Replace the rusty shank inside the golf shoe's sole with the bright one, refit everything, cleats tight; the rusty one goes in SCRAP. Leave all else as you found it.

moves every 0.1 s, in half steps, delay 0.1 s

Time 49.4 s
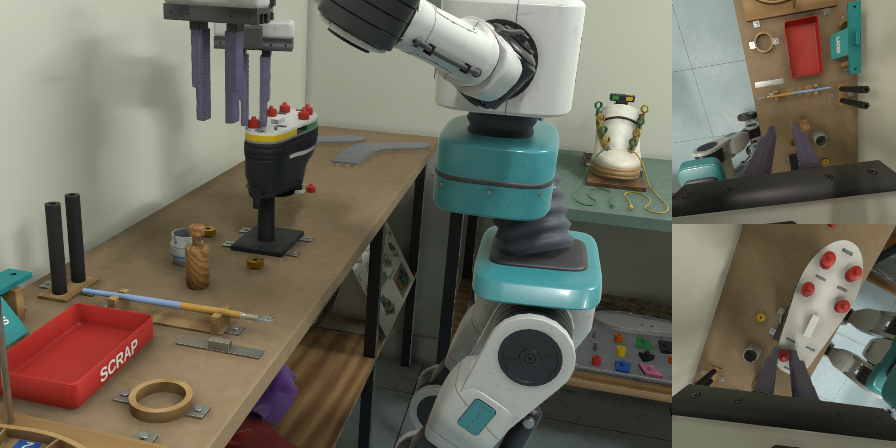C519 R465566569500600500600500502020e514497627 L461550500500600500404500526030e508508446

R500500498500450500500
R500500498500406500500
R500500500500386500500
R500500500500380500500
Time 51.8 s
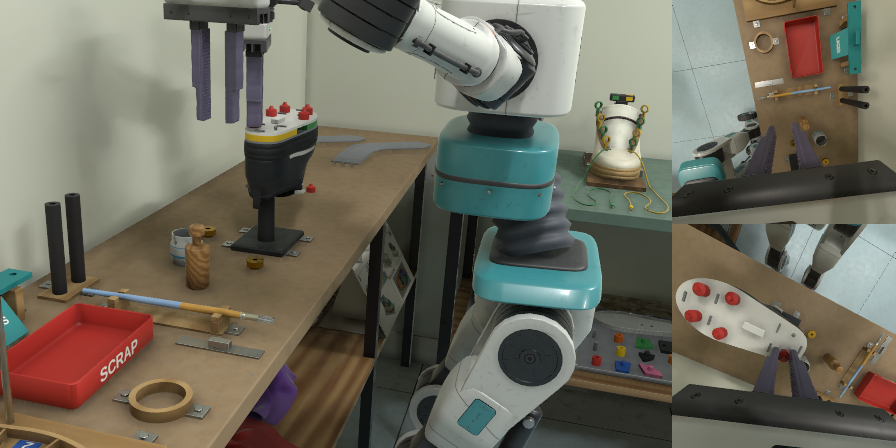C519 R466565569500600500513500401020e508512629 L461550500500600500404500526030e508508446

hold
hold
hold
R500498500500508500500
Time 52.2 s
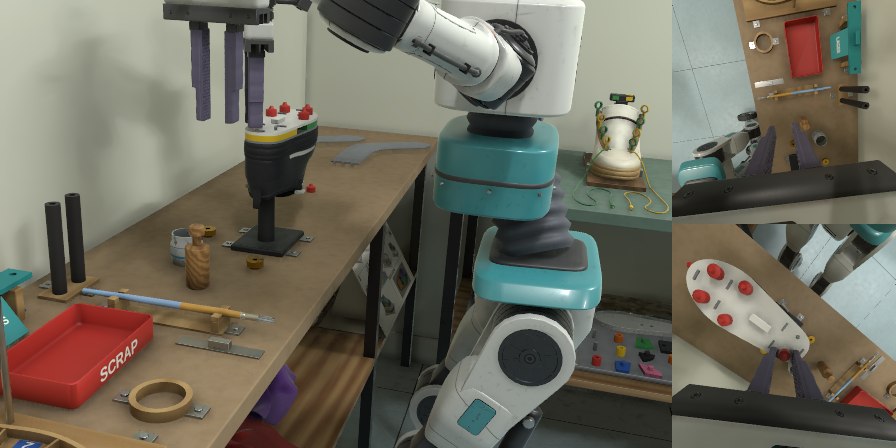C519 R465565569500600500524500403029e508512629 L461550500500600500404500526030e508508446

R500498500500550500500
R500500500500594500500
R500502500500614500500e502488500
R500500500500618500500
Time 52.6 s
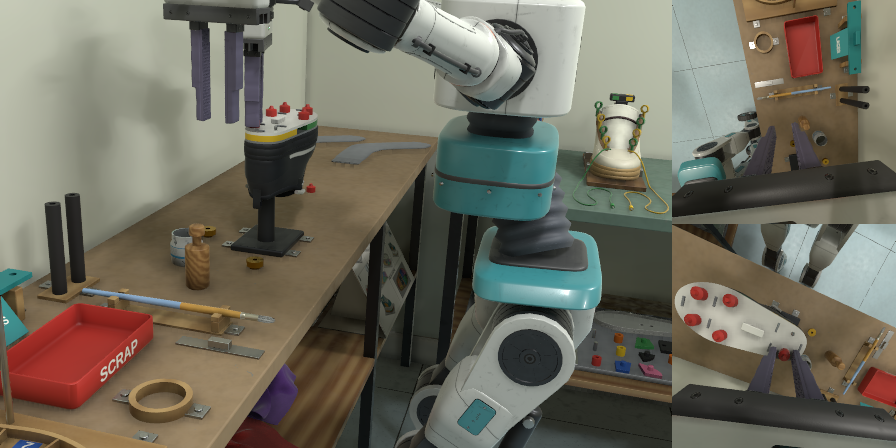C519 R465565569500600500488500401029e509512629 L461550500500600500404500526030e508508446

R500500500500620500500
R500500500500620500500
R500500500500620500500
R500500500500620500500
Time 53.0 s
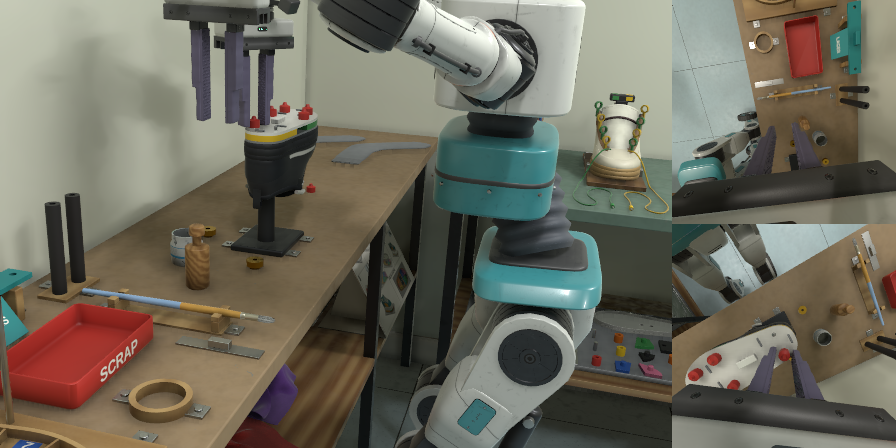C519 R465565569500600500415500447029e509509629 L461550500500600500404500526030e508508446

R500500500500620500500
R500500500500620500500
R500500500500618500500
R500500500500618502500
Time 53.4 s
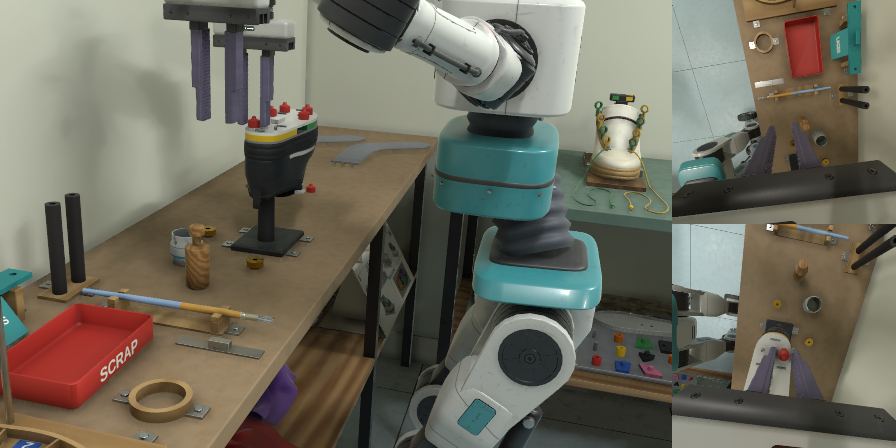C519 R465565569500600500406500534029e510507629 L461550500500600500404500526030e508508446

R500500500500620502500
R500500500500620500500e508480500
R500500500498620500500
R500498500500618500500
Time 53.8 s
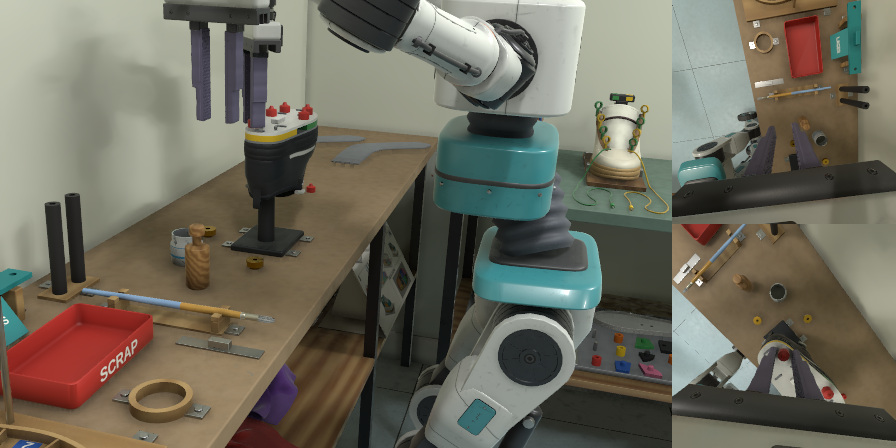C519 R465565569500600500468500595029e511504628 L461550500500600500404500526030e508508446

R500500500500618500500
R500500500500620500500
R500500500500620500500
R500500500500620500500
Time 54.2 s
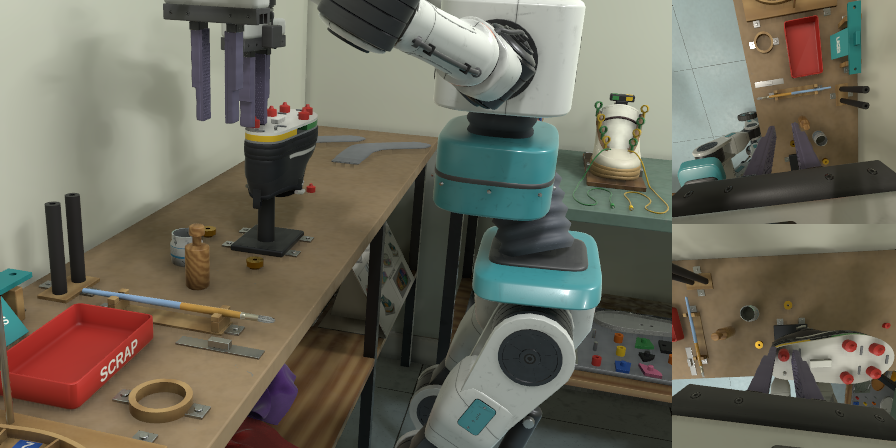C519 R465565569500600500554500584029e512501628 L461550499500600500404500526030e508508446

R500500500500618500500
R500500500500610500471
R500500500500570500500
hold
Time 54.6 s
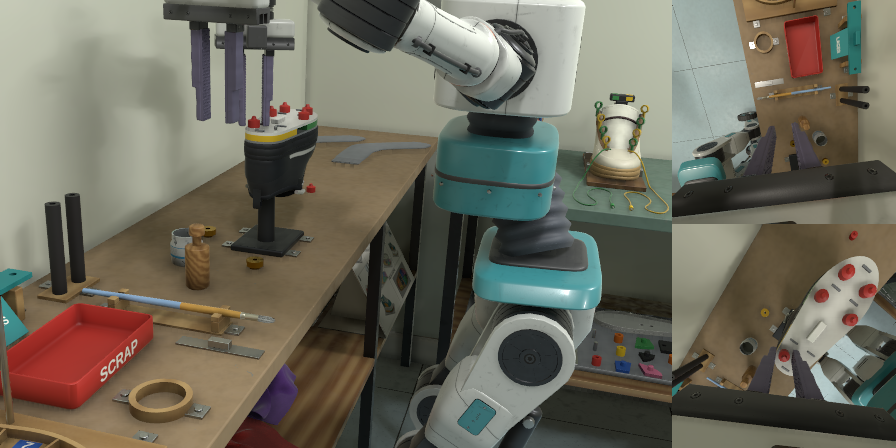C519 R465565569500600500599500513029e513497627 L461550500500600500404500526030e508508446

R500500500500504500500
hold
hold
R500500500500490500500
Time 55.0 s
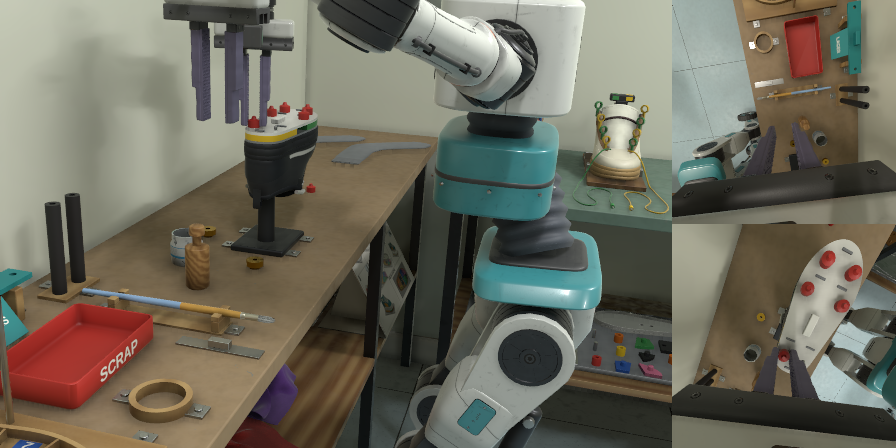C519 R465565569500600500600500501020e513497627 L461550500500600500404500526030e508508446

R500500500500450500500
R500500500500406500500
R500500500500384500500
R500500500500380500500
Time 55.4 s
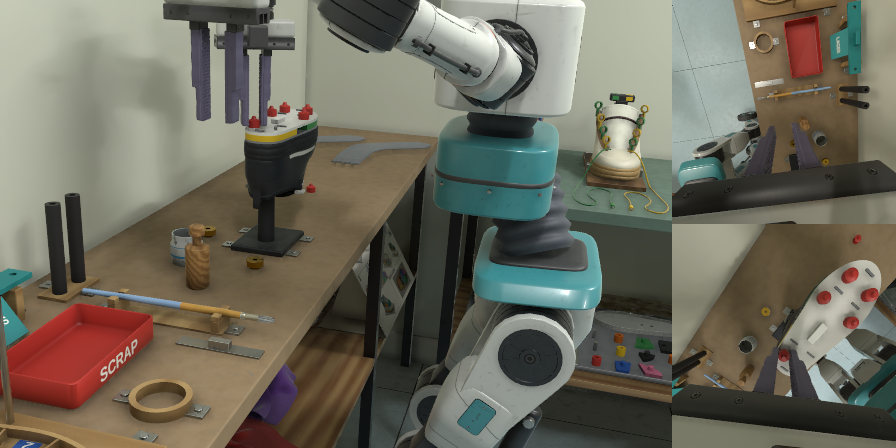C519 R465565569500600500593500537020e513499627 L461550500500600500404500526030e508508446

R500500500500382500500
R500500500500382500500
R502500500500380500500
R502500500500380500500
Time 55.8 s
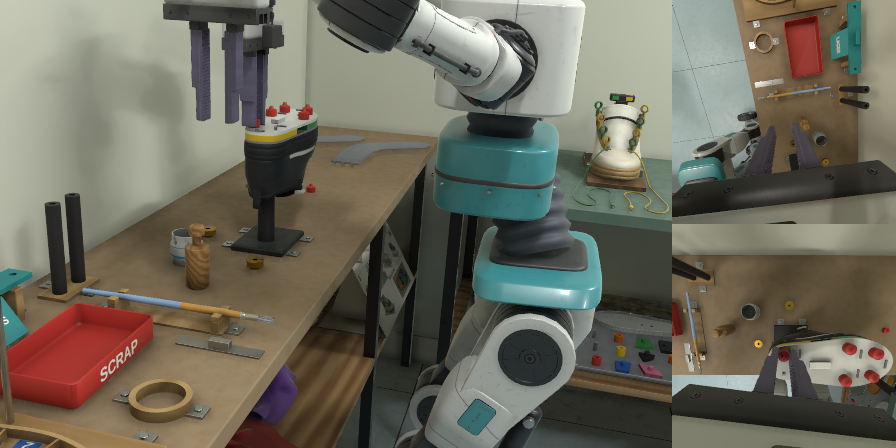C519 R465565569500600500529500596020e511502628 L461550499500600500404500526030e508508446

R502500502500380500500
R502500502500380500500
R500500502500380500500
R500500502500382500500
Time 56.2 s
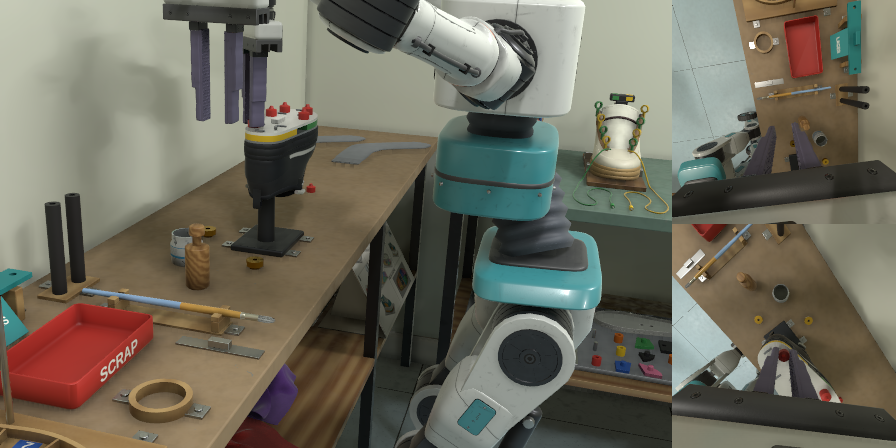C519 R465565569500600500443500582020e510506629 L461550499500600500404500526030e508508446

R500500502500382500500
R500500502502380500500
R500500502502380500500
R500500502500380500500
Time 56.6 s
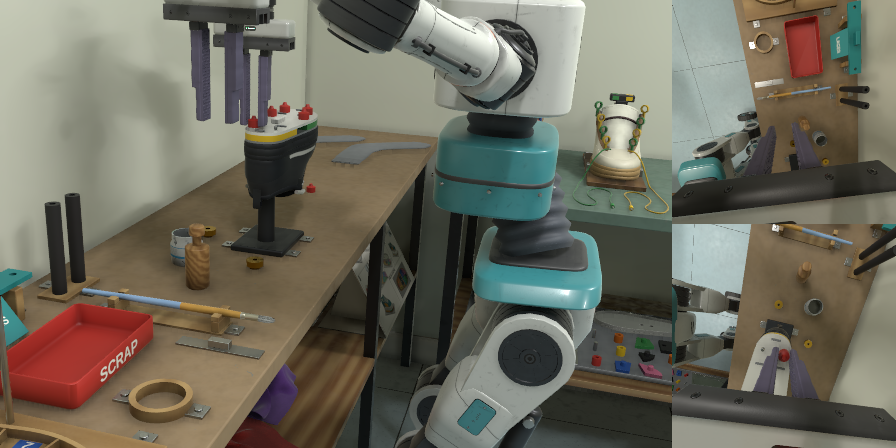C519 R465565569500600500400500507020e509508629 L461550499500600500404500526030e508508446

R500500502500382500500
R498500502500382500500
R498500502500380500500
R498500502500380500500
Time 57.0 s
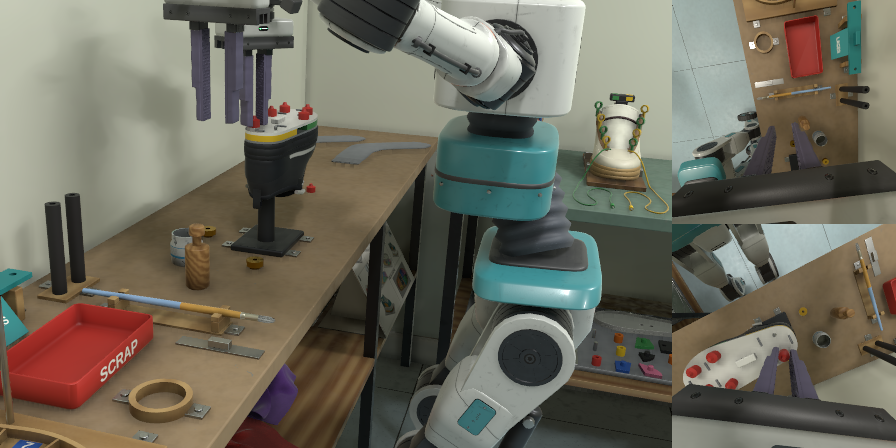C519 R465565569500600500432500426020e509511629 L461550499500600500404500526030e508508446

R498500502500380500500
R498500500500390500500
R498500500500432500500
R498500500500474500500
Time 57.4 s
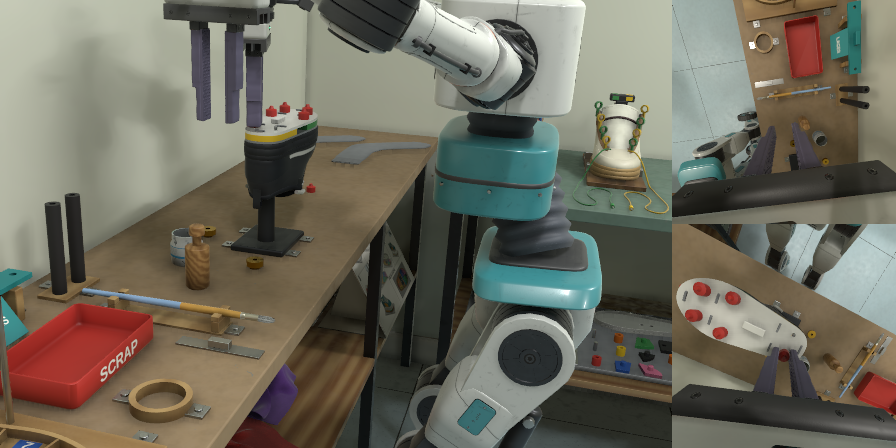C519 R465565569500600500513500401020e508512629 L461550499500600500404500526030e508508446

hold
hold
R498500500500502500510
hold
hold
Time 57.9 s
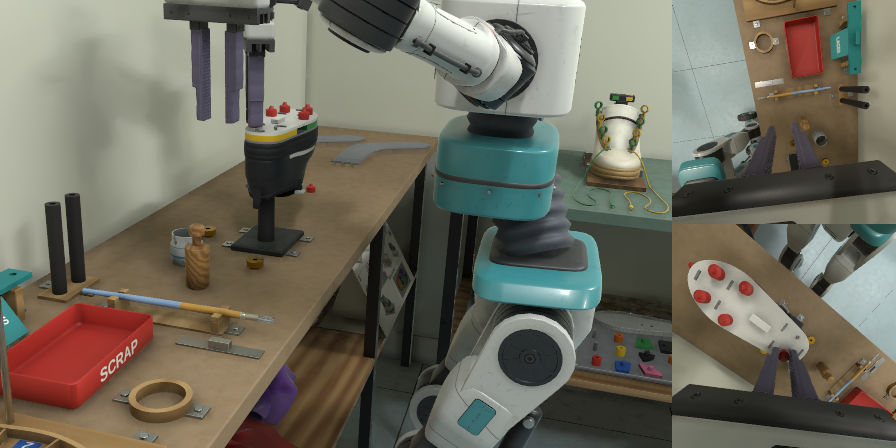C519 R465565569500600500525500403020e508512629 L461550499500600500404500526030e508508446

hold
R502498498500508500500
R502498498500550500500
R500500500500596500500
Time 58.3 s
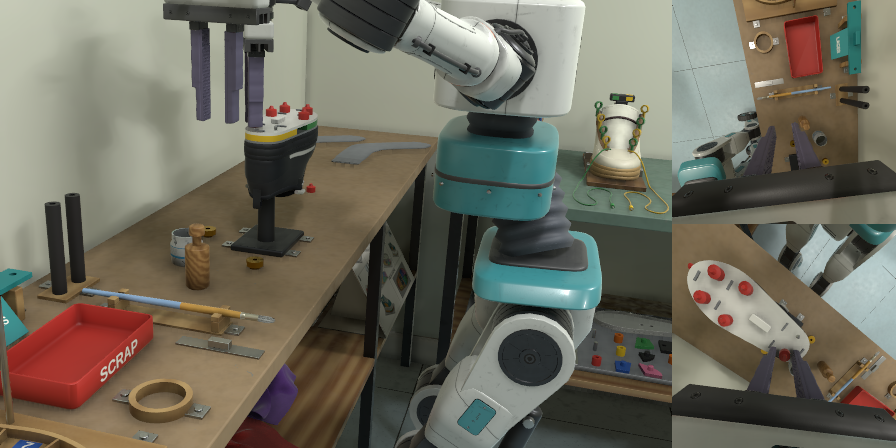C519 R465565569500600500522500402030e508512629 L461550500500600500404500526030e508508446

R500502500500616500500
R500500500500618500500e505486503
R500500500500618502500
R500500500500620502500
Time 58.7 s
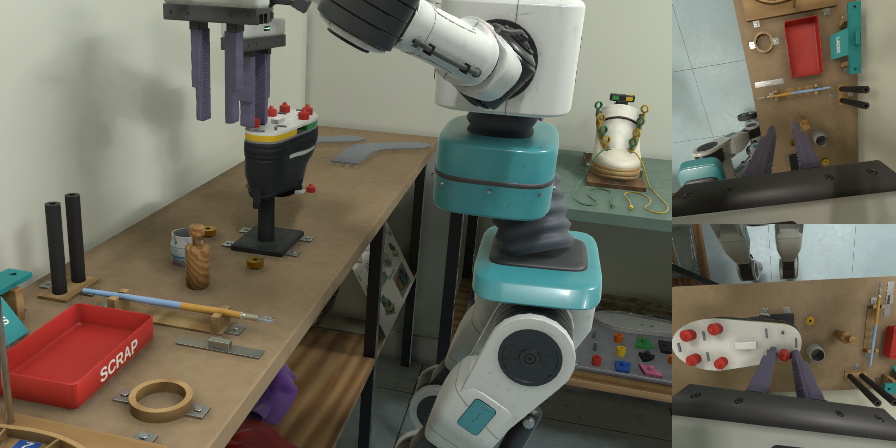C519 R465565569500600500446500416030e509510629 L461550500500600500404500526030e508508446

R500500500498620500500
R500500500498620500500
R500500500500620500500
R500500500500618500500
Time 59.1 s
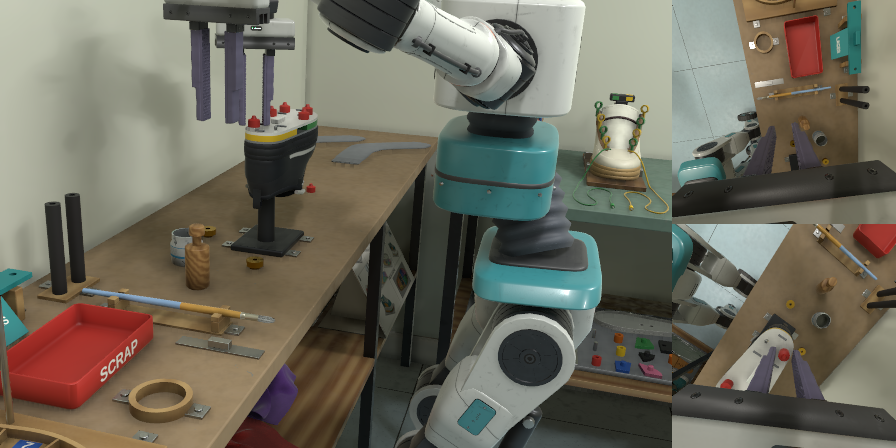C519 R465565569500600500401500490030e509508629 L461550500500600500404500526030e508508446

R500500500500618500500
R500500500500620500500
R500498500500620500500
R500500500500620502500
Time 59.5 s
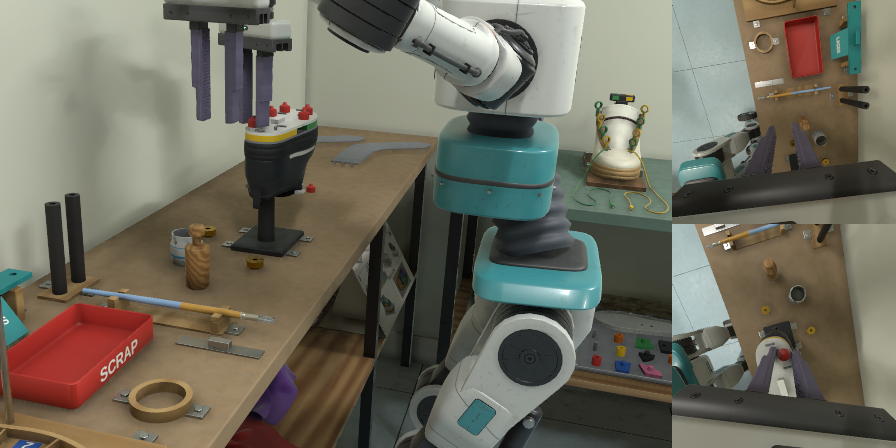C519 R465565569500600500430500571030e510506629 L461550500500600500404500526030e508508446

R500500500500620502500
R500500500500618500500
R500500500498618500500
R500500500500620500500e507480496
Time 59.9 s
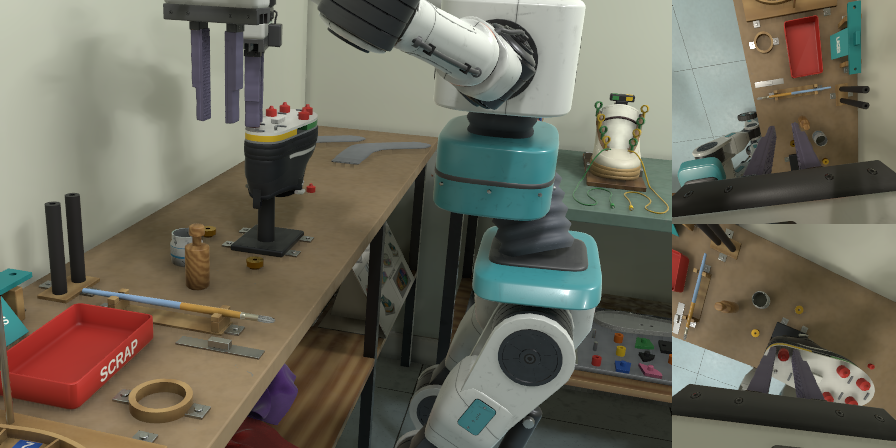C519 R465565569500600500512500599030e511503628 L461550500500600500404500526030e508508446

R500500500500620500500
R500500500500620500500
R500500500500618500500
R500500500500610500470
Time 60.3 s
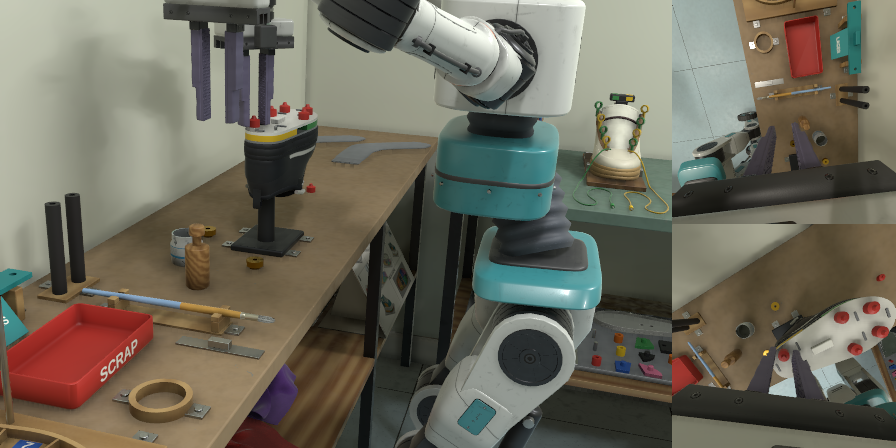C519 R465565569500600500585500552030e512499628 L461550499500600500404500526030e508508446

R500500500500570500500
hold
R500500500500504500500
hold
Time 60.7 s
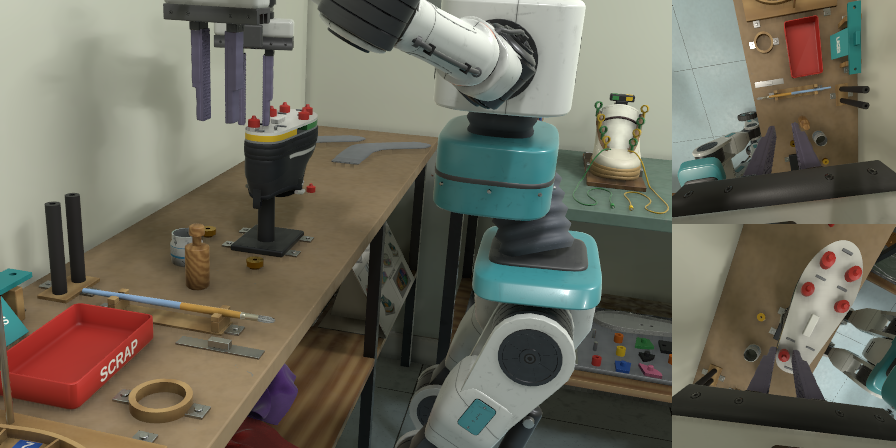C519 R465565569500600500600500502021e513497627 L461550499500600500404500526030e508508446

hold
R500500500500490500500
R500500500500450500500
R500498500500406500500
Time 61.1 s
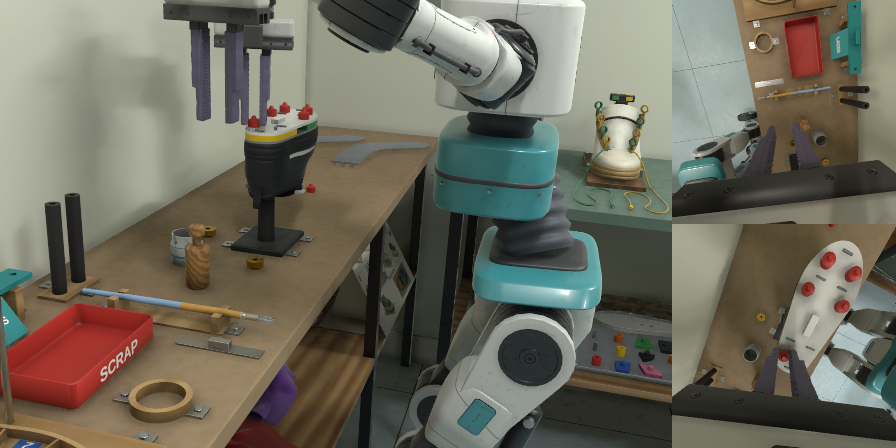C519 R465565569500600500600500504020e513497627 L461550500500600500404500526030e508508446

R500498500500384500500
R500498500500380500500
R500498500500382500500
R502498500500382500500
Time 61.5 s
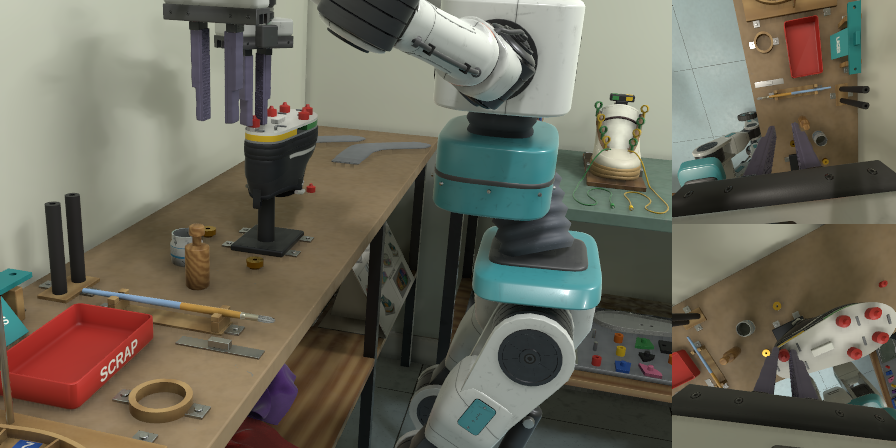C519 R465565569500600500567500574020e512501628 L461550500500600500404500526030e508508446

R502498500502380500500
R502498500502380500500
R502496502500380500500
R502496502500380500500
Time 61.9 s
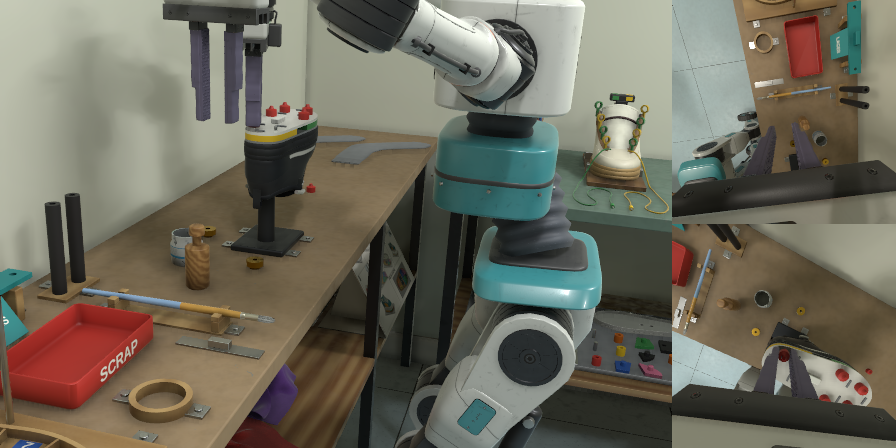C519 R465565569499600500485500599020e511504629 L461550500500600500404500526030e508508446

R502496502502382500500
R500496502502382500500
R500496502502380500500
R500496502502380500500
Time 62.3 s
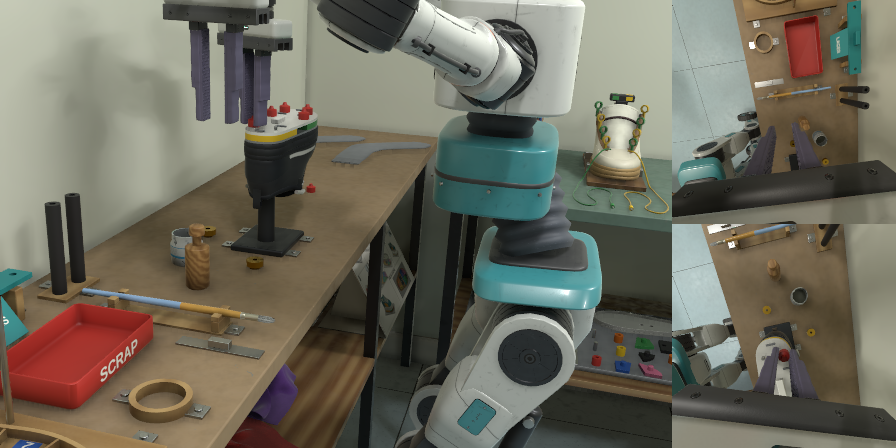C519 R465565569500600500413500550020e510507629 L461550499500600500404500526030e508508446

R500496502500380500500
R500496502500380500500
R500494502500382500500
R498494502500382500500
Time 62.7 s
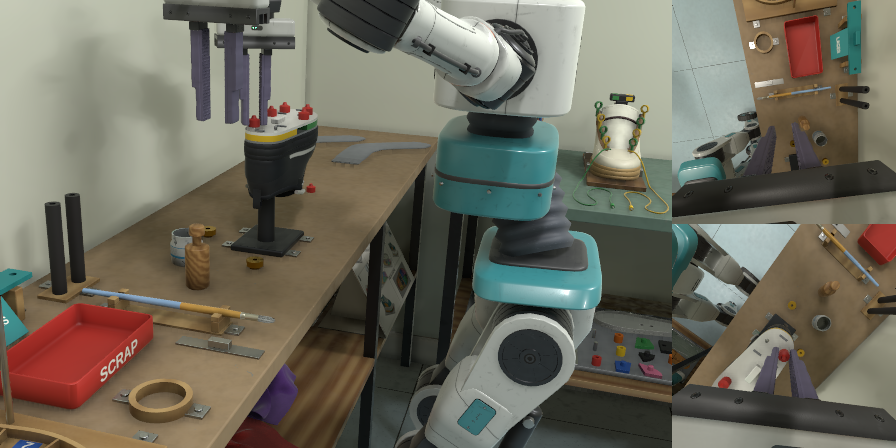C519 R465565569500600500407500462020e509510629 L461550499500600500404500526030e508508446

R498494502500380500500
R498494502500380502500
R500498500500380500500
R500502500502390500500
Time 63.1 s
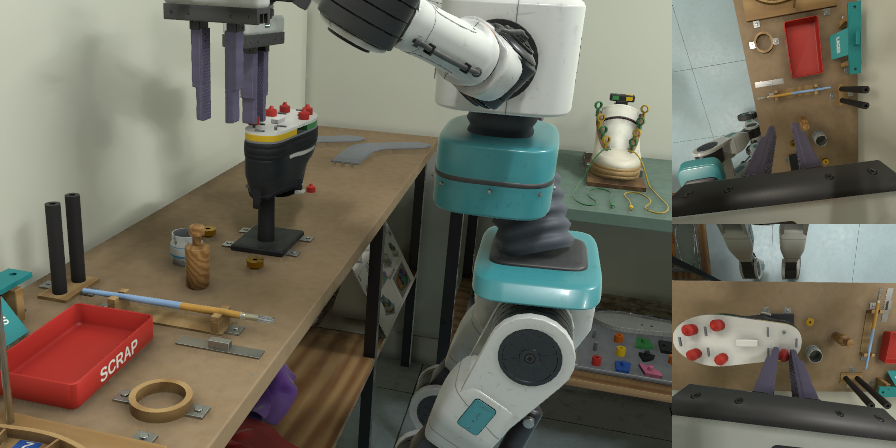C519 R465564569500600500471500404020e509511629 L461550500500600500404500526030e508508446

R500502500502430500500
hold
hold
hold
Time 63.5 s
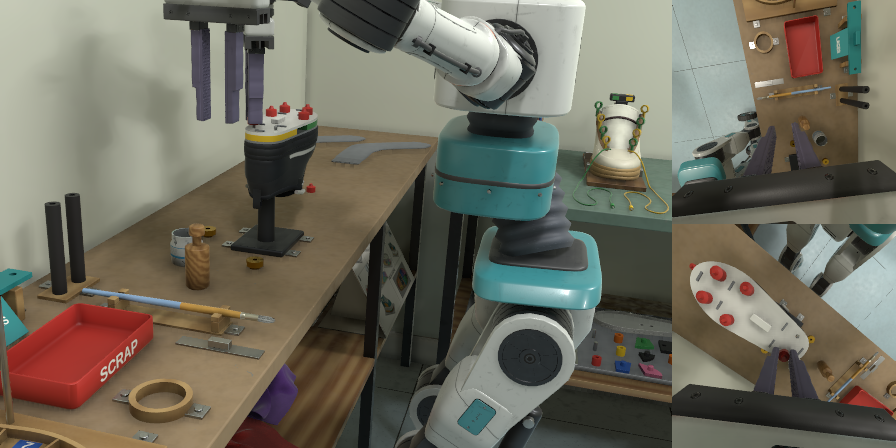C519 R465564569500600500524500403020e508512628 L461550499500600500404500526030e508508446

R500490500
R501478504500502500500
R509470521498518500500
R518470545500536500500e513474550
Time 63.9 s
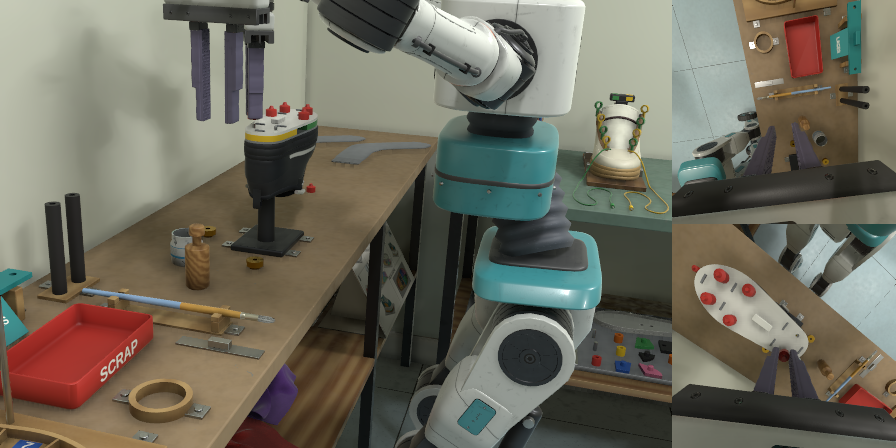C519 R465561570500600500522500402020e509511628 L461550499500600500404500526030e508508446

R528476580500552500500e525462583
R538482604500562498500e536470607
R543488615500564498500e544486613
R545494619500564498500e549496610
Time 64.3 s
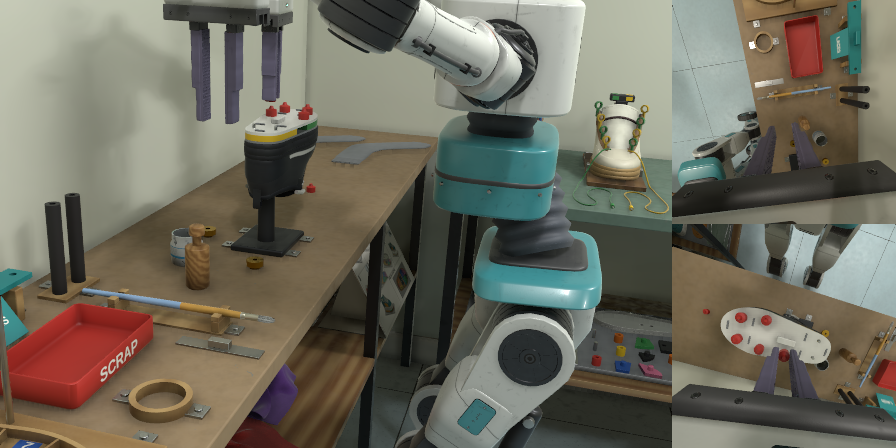C519 R472556588499600500481500402020e514504645 L461551499500600500404500526030e508508446

R545498619500564498500e556498602
R545498619502564498500
R543504617502564498500
R543512617500566498500
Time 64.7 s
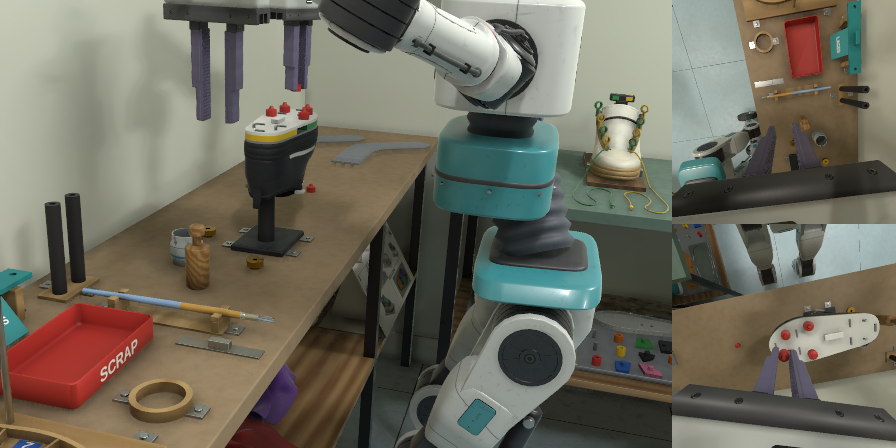C519 R482556614499600500438499422020e526504669 L461550500500600500404500526030e508508446

R542526613500572498500
R541542608502578498500
R537562598502582498500e574532557
R532580589502584500500e573536549
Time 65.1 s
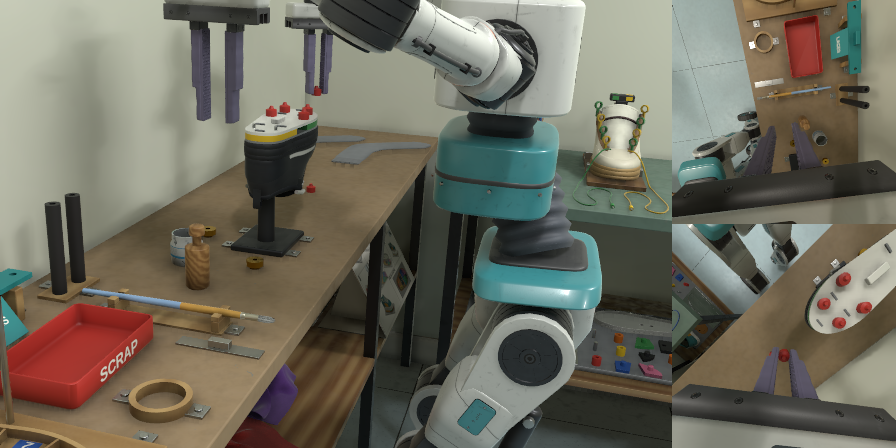C519 R491563638500600500406500467020e543509686 L461550500500600500404500526030e508508446

R525594574500584500500e564538539
R522604559500582500500e552542529
R516612544500578500500e535552521
R511618532500576500500e526550515
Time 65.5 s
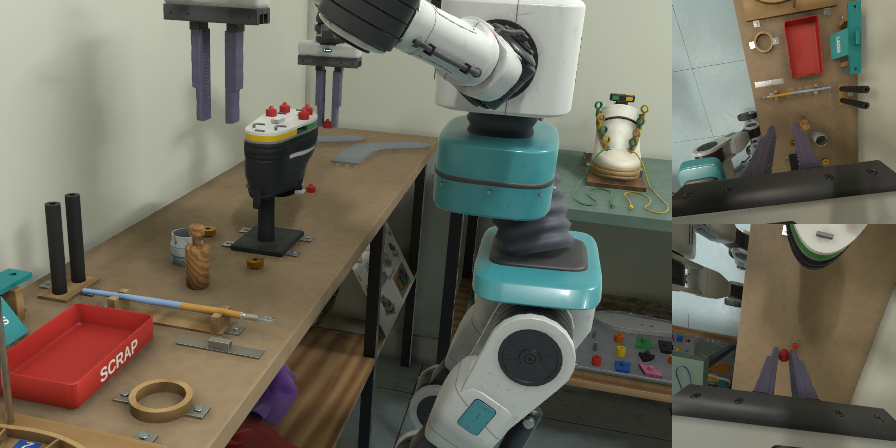C519 R496584653500600500404500529020e557518695 L461550500500600500404500526030e508508446

R507620523500572500500e512544508
R504616516502566502500e503540503
R502598508502552502500e498530500
R503576503500538502500
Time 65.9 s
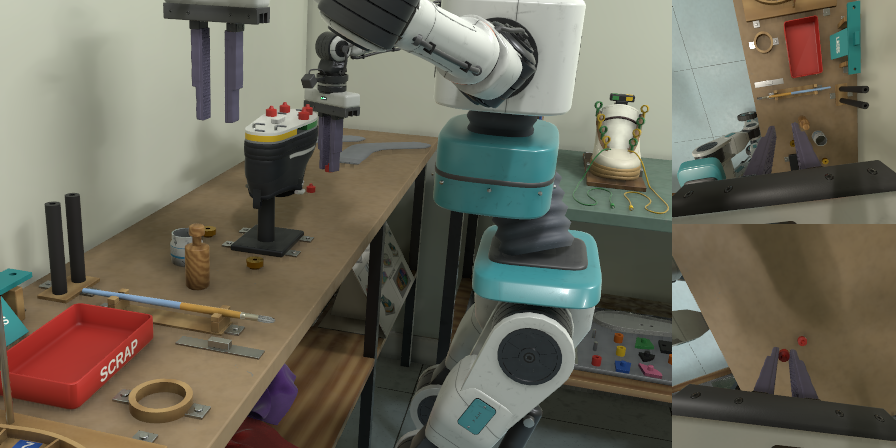C519 R498610658501600500431500572020e560528697 L461550500500600500404500526030e508507446

R500552502500522500500
R500536500
R500518500
R500504500
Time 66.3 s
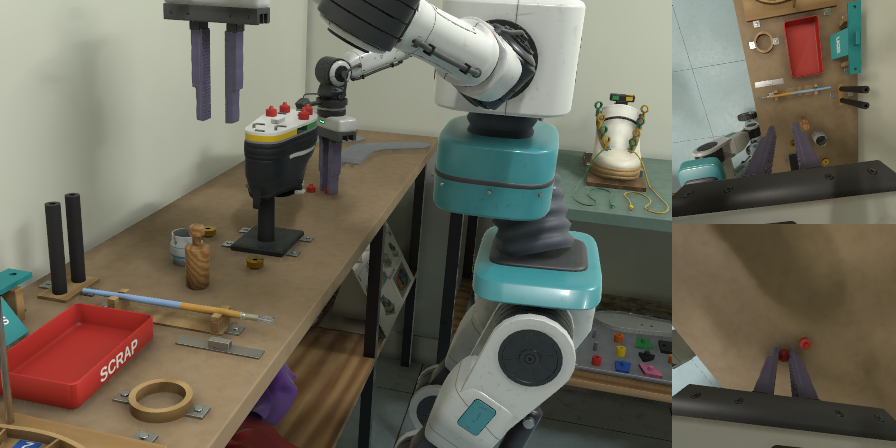C519 R498620658501600500441500581020e559532696 L461550500500600500404500526030e508508446

hold
hold
R500502500500500500510
hold
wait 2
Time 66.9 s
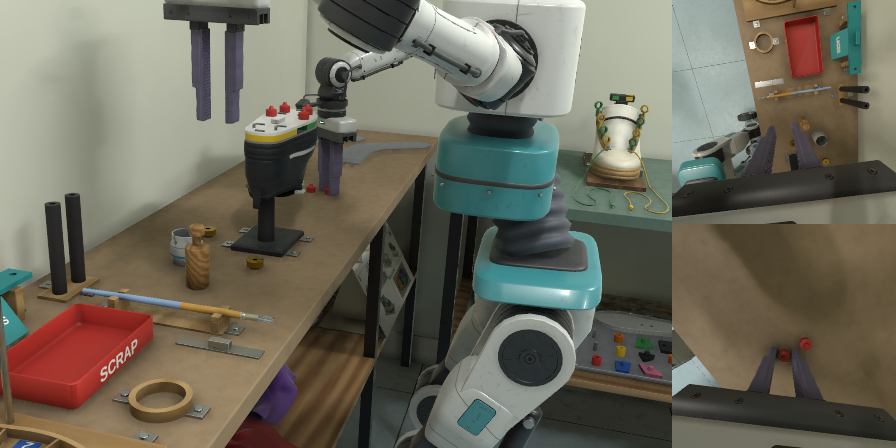C519 R498621658500600500442500581030e559532696 L461550499500600500404500526030e508508446

R500486500
R500466500
R498440498500512500500
R498414498500534500500
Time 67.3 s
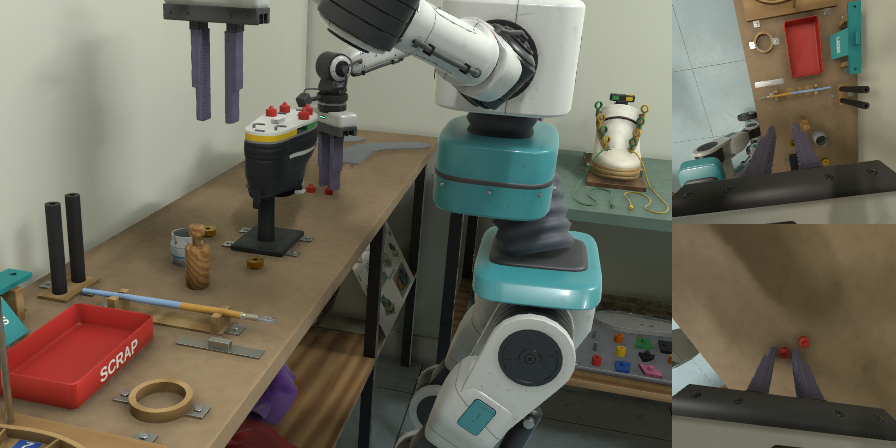C519 R498616658500600500442500582030e559531697 L461550500500600500404500526030e508508446

R497390495500556500500
R495374489500570500500e500454498
R491368479500578500500e488448492
R487368470500582500500e474448485
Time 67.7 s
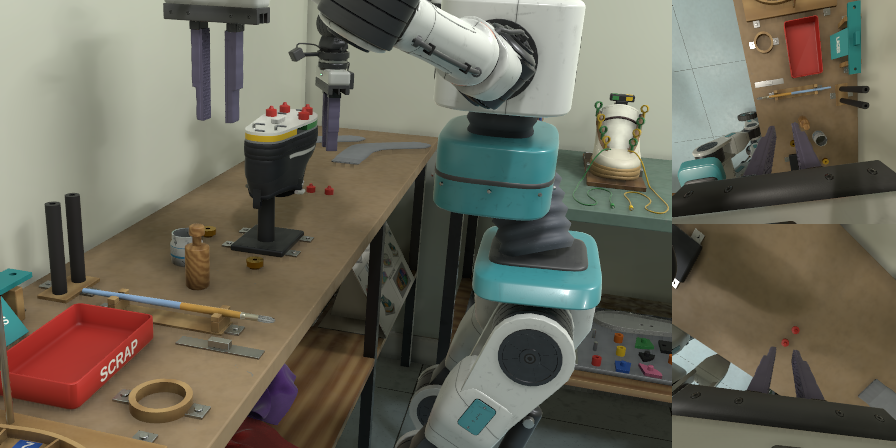C519 R497591657499600500483500599030e561524697 L461550500500600500404500526030e508508446

R480374457500588498500e457442475
R472382441500594498500
R463402420500594498500
R453428402500592500500
